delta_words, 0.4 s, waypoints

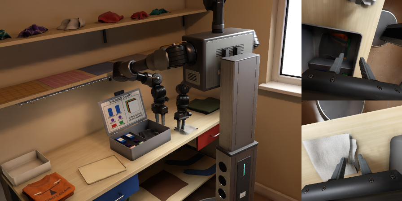R 148 941 1826, -11 99 -11, -70 -15 -70, 36. L 6 814 1684, 0 100 0, 64 0 -77, 46. Base. Camera 1746, -3 36 93, 100 7 0

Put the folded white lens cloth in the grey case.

R left 24 up 1 near 24 tipnear 1 tipleft 1 L right 0 B500500500
